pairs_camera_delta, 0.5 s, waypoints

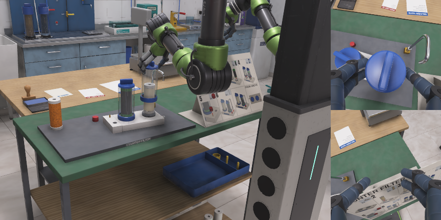R 246 -343 1541, -22 55 80, 94 -8 32, 55, tips 0 -37 145, 12 35 146, -12 35 146. L -60 -172 1384, -41 62 67, 75 -20 63, 61, tips 0 39 145, 12 -38 147, -12 -39 146. Base. Camera 605, 4 -93 -37

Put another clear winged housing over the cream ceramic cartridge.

R: position x=+0 y=+0 z=+0 rotation rx=+0.0 ry=+0.0 rz=-0.1 grip=+1 thumb thumb_x=+0 thumb_y=-1 thumb_z=+0 index index_x=+0 index_y=+0 index_z=+0 middle middle_x=+0 middle_y=+0 middle_z=+0 | L: position x=-3 y=+54 z=+21 rotation rx=+0.1 ry=+0.0 rz=+0.1 grip=-15 thumb thumb_x=+0 thumb_y=-11 thumb_z=-1 index index_x=+0 index_y=+9 index_z=-1 middle middle_x=+0 middle_y=+10 middle_z=-1 | base forward=+0 left=+0 turn_left=+0.0
